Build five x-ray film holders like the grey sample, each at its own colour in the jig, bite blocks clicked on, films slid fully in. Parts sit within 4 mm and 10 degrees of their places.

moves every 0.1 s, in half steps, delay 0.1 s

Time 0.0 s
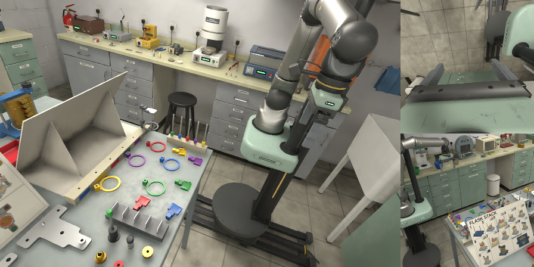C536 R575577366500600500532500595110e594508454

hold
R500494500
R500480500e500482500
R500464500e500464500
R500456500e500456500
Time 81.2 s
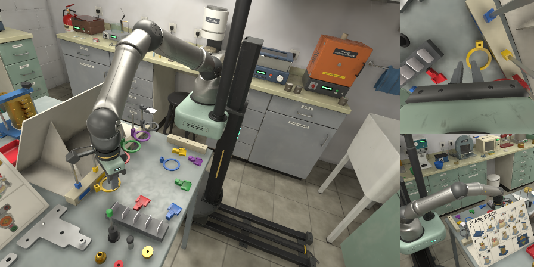C536 R444646363500600500434500575018e455549445

R502528501
R502524501
R500518500
R500510500
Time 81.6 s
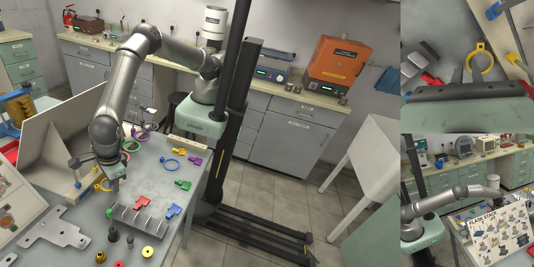C536 R444651364500600500435500576018e454551444

hold
hold
R498500499500500500482
hold
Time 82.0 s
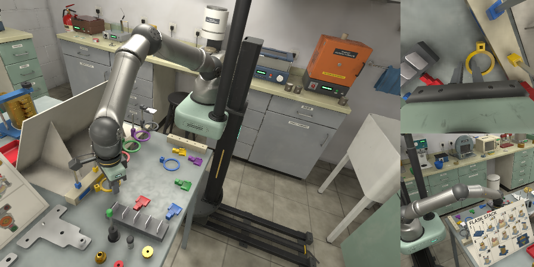C536 R444652364500600500435500576018e454551443

R500500500
hold
hold
hold
R502482501
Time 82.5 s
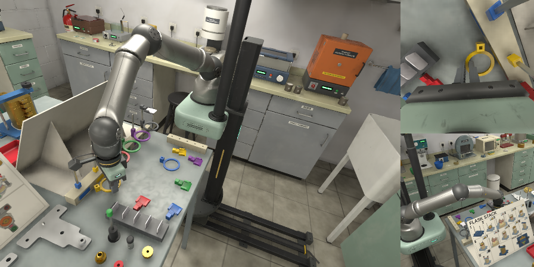C536 R444652364500600500435500576008e454551443

R504462499500504500500
R514436494500520500500
R524418489501538498500
R529410486501552498500e530452505
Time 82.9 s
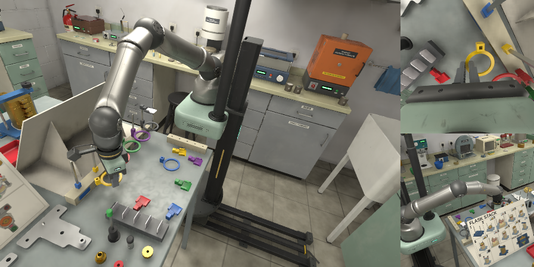C536 R446641363500600499443500582008e456546444

R527414487498562499500e532454506
R521418488498568499500e536454507
R509420492498568499500e532460506
R481434500498562499500e518470510
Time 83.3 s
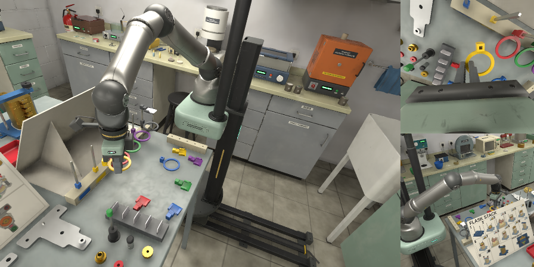C536 R451622360500600498488502599008e464536446

R455452511498554499500e503484511
R438476518500544500500e489496513
R435496520500532500500
R447506515500518500500
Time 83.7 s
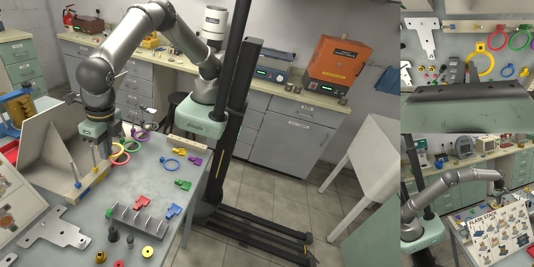C536 R441613363499600497527503596008e465531448

R465504510
R486502506
hold
hold
